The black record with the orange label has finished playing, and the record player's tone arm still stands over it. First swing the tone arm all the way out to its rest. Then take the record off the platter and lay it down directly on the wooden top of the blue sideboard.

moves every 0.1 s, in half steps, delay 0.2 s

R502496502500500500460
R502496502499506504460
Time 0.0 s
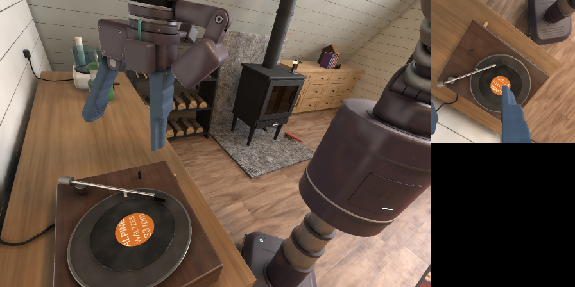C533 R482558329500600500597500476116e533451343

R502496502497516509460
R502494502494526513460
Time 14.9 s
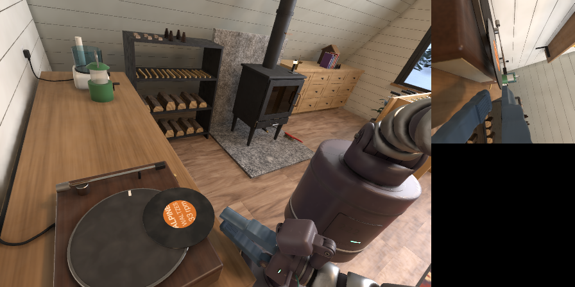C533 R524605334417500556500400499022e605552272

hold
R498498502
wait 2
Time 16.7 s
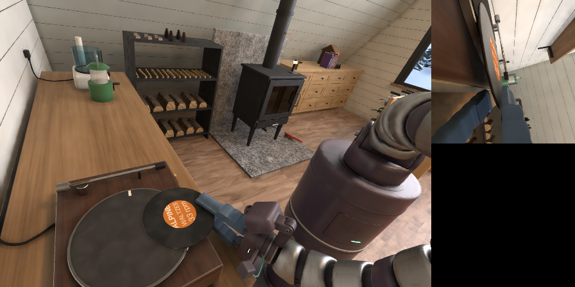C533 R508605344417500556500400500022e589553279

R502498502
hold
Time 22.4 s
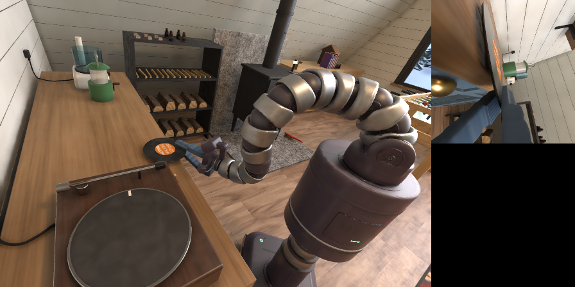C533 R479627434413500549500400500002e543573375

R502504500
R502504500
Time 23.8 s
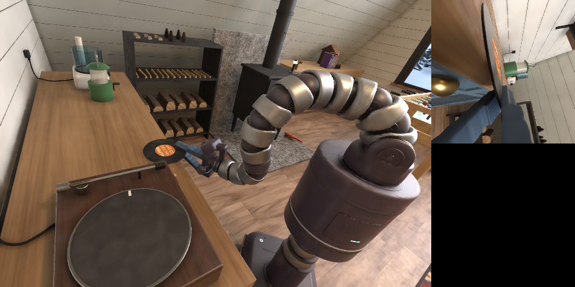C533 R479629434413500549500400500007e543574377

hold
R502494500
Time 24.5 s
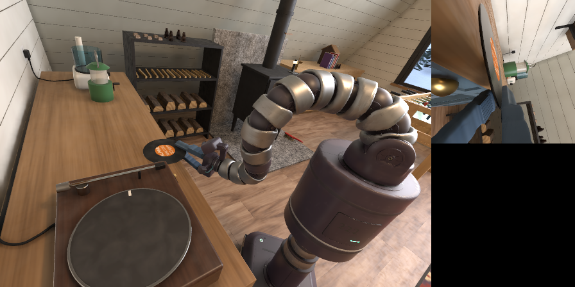C533 R480628433413500548500400500016e543574374

R554480470e534516419
R543456478e536500416
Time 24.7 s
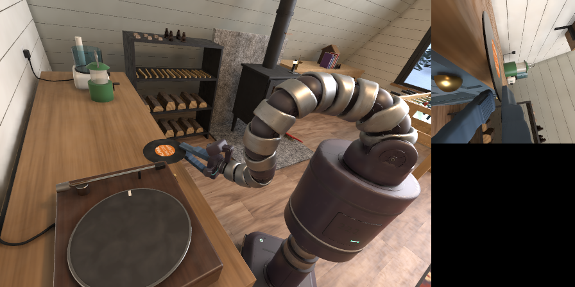C533 R486628430412501548499400500016e545576368

R524446487e524486433
R509448494e514480453
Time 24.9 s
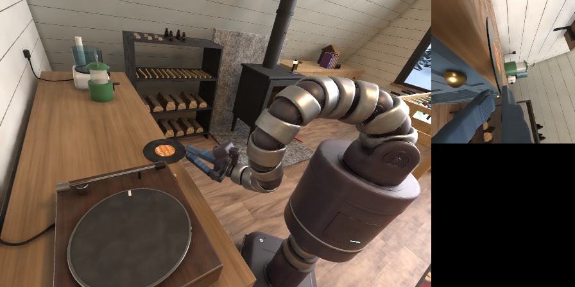C533 R492627426412501548499400500016e549578359

R502462500
hold
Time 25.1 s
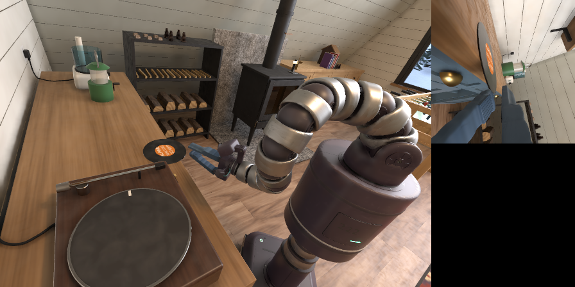C533 R494621425412501547499400500016e552576352

hold
R502496500500502502500
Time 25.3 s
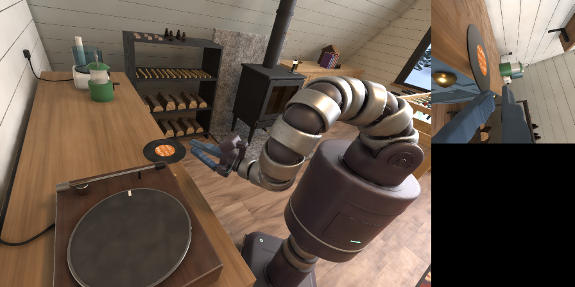C533 R494617425412501548499400500016e554574349

hold
R500496500500500500484
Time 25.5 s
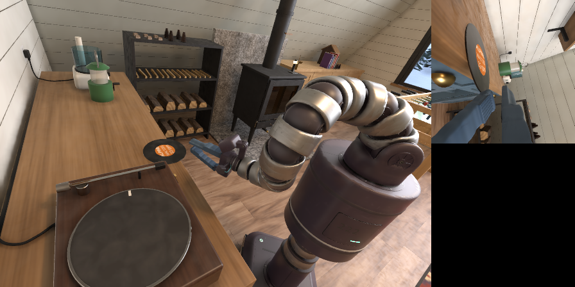C533 R494617425412500548499400500016e553574349

R484496501497500494500
R465494500491500485500e484444499
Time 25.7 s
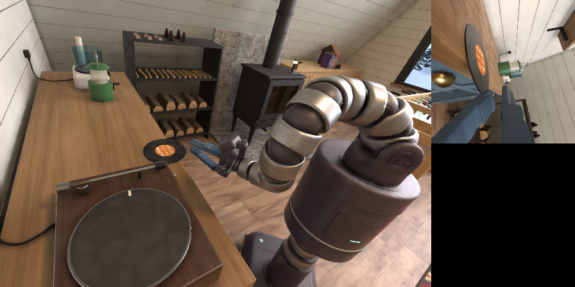C533 R494617425413500549500400500016e553574348

R447490497488500478500e477412498
R436492497485502472500e476392504
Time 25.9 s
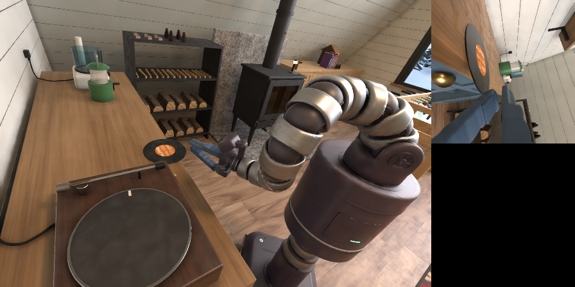C533 R493617425413502549498400501001e553573348

R436494497484502468500e473378517
R442496496483500464500e477380529
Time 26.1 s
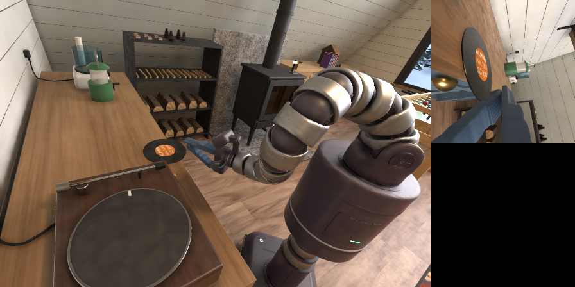C533 R487616425413511548491401505000e550564349

R448498495481500465500e480386536
R455500498481500465500
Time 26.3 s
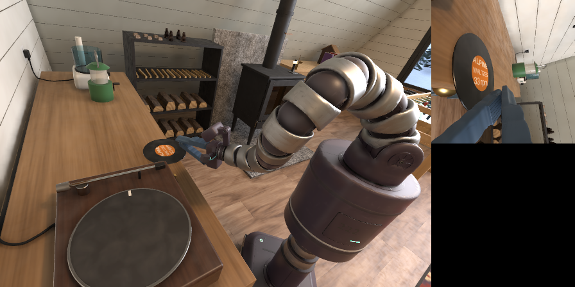C533 R480616425416523548480403511000e547551351

R461500497482498467500e477404551
R467502496484498466500e476412559
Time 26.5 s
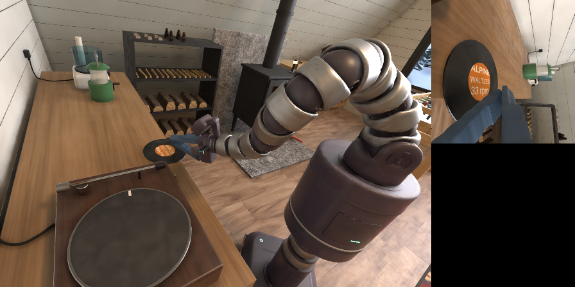C533 R473617424420537547467407517000e545539354

R477504498484500466500
R492510499482500467500
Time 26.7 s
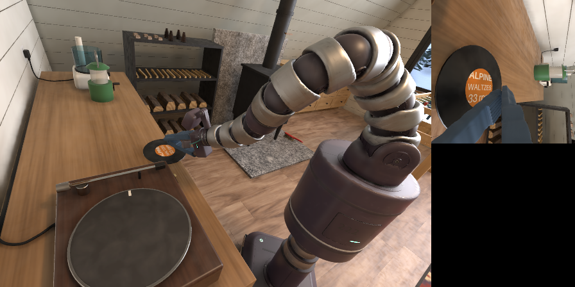C533 R469617424425549544456413523000e543529359

R506516501480500467500
R514516501480500467500
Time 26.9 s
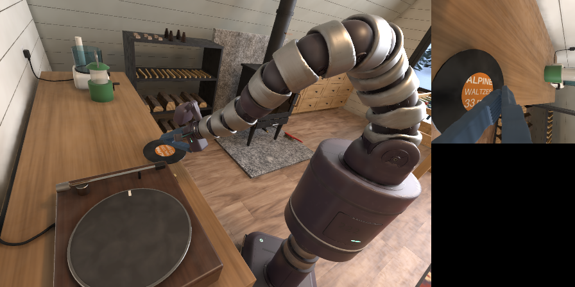C533 R466618423432561542446421528000e541521364

R516516499482500469500
R518520499482500471500
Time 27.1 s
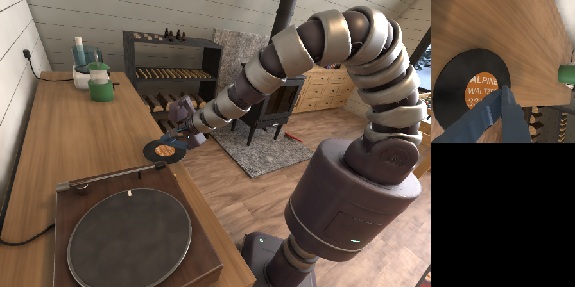C533 R466620423441571537437430533000e539515371

R512524498486500478500
R508534501
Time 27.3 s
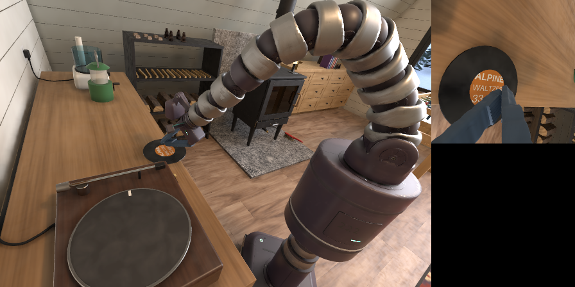C533 R468622423450580533429440537000e536510378

R502526498497498496500
hold
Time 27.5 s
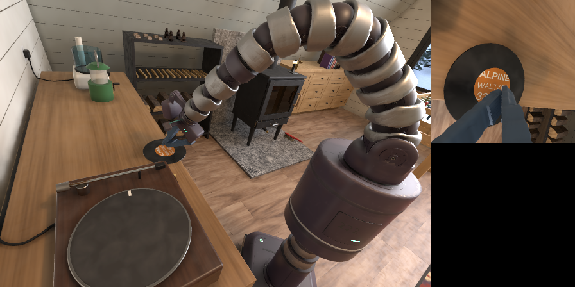C533 R470625423457586529424449540000e534509383

hold
hold
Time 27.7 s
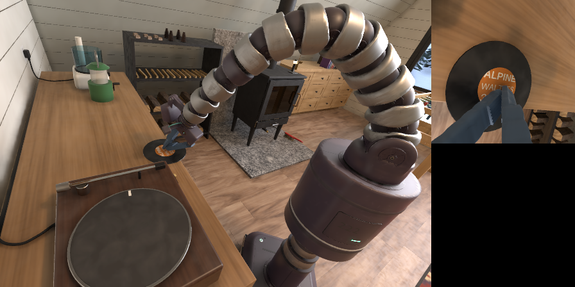C533 R470629423459587528423450540000e533512384

hold
R502498500
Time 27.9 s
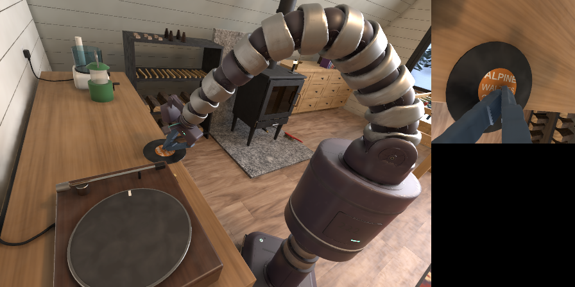C533 R470629423459587528423450540000e533512385

R502500500
R502502500
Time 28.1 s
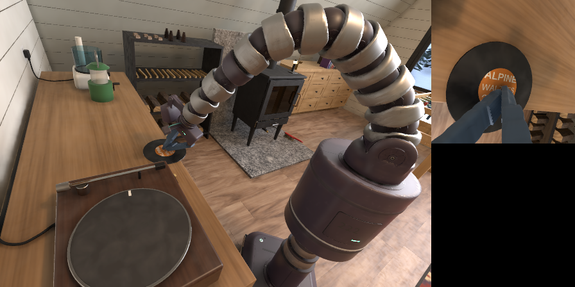C533 R470629423459587528423450540000e533512385

hold
R498502498
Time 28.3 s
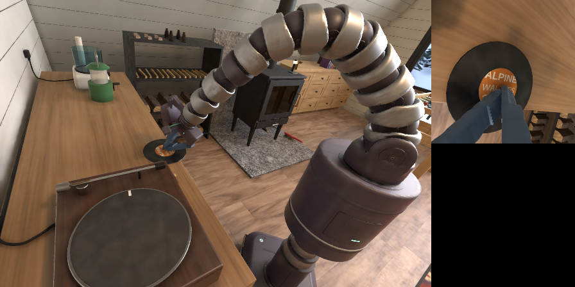C533 R470629423458587528423450540000e533512385

R486502490
R475502484
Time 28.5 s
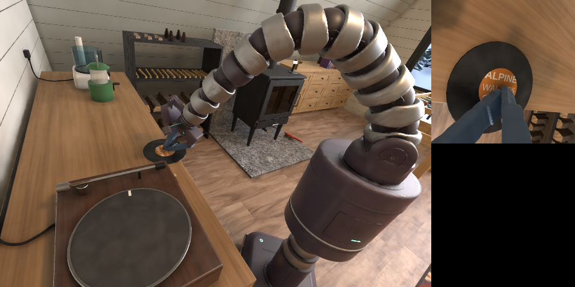C533 R470629423458587528423450540000e533512385

R468502479
R463502476
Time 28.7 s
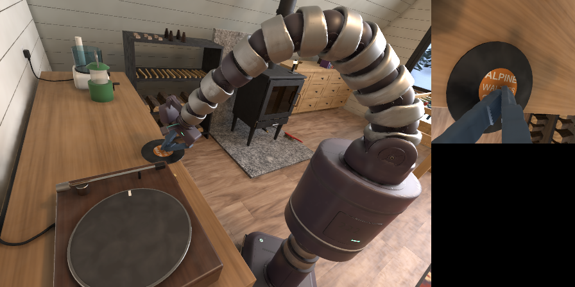C533 R467629422458587528423450540000e533513384

R465502478
R465504476
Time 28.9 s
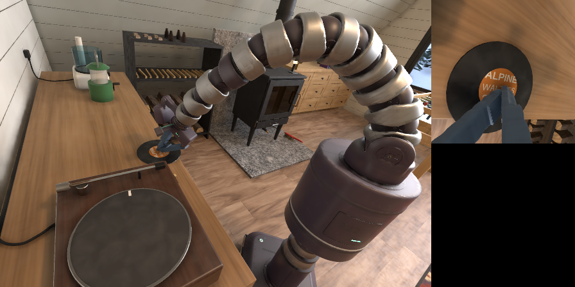C533 R463629420459587528423450540000e532515383

R465504476
R465504478
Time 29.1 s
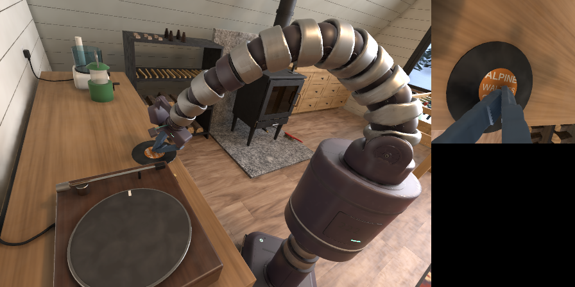C533 R459629417459587528423450540000e532517383

R470502483
R481502487
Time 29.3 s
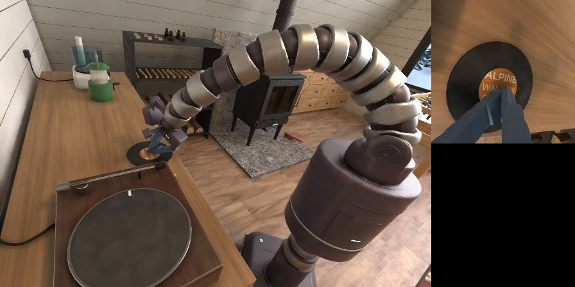C533 R455629414459587528423450540000e531519383

R488502492
hold
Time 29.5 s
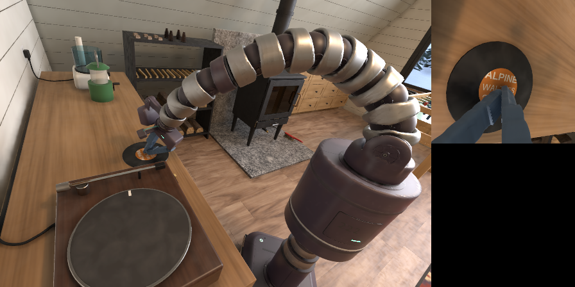C533 R453629413459587528423451540000e530521384

R502502498
hold
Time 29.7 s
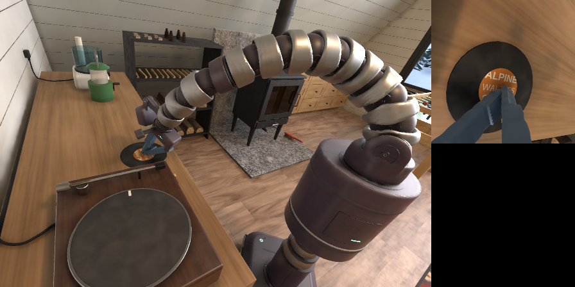C533 R451629412458587528423450540000e529522385

R504490499
R510470498
R515444495
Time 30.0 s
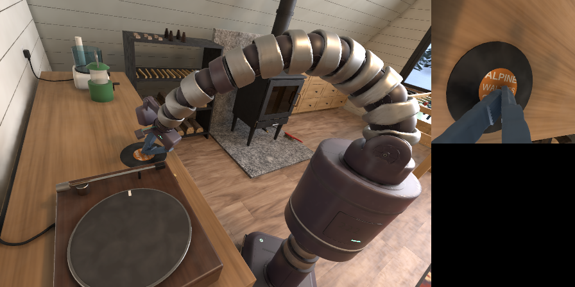C533 R451629412458587528423450540000e529522384

R523422492
R531408492500500500540
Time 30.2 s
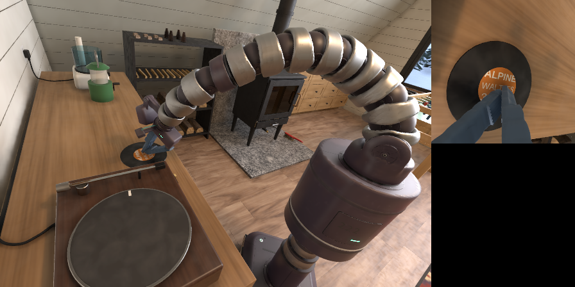C533 R452627412458587527423450540000e530519383

R541404491500500498540
R553410490500498498540
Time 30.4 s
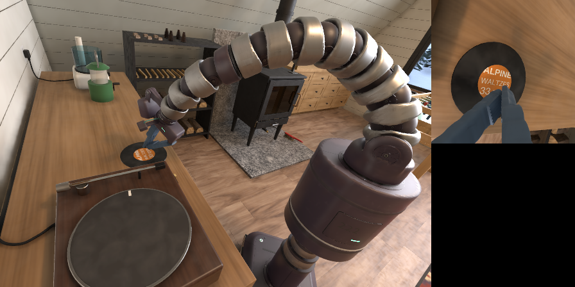C533 R454619412458586527423450540000e532512379

R563418489500496498540
R571424487500494498540
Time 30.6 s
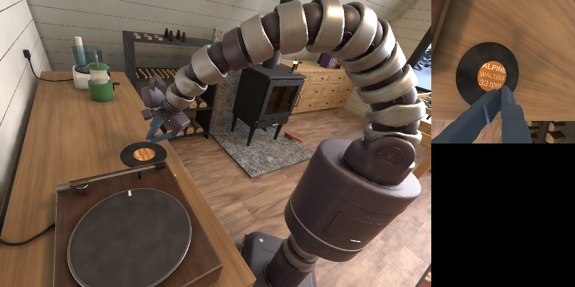C533 R458608411457586527423449540013e535502375

R573428487502494498540
R571436489502496498540
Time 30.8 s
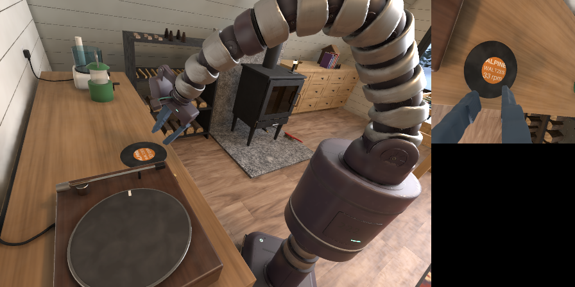C533 R465600410456586525423450539052e541492373

R559450491499496496530
R538464495
